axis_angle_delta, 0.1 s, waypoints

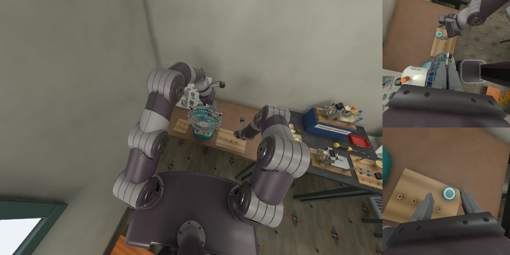R 533 -289 93, 55 -11 -83, 28 -91 31, 64. L 522 -68 339, -7 -49 -87, -99 15 -1, 8. Base. Camera 11 7 895, 55 7 -84, 12 -99 0

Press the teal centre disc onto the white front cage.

right position: 1.1 -2.6 -2.5; rotation: 0.34 0.93 -0.16 21.2
left position: 0.0 0.1 -0.5; rotation: 0.34 0.52 -0.78 0.9; gripper: 0.0
base: 0.0 0.0 0.0
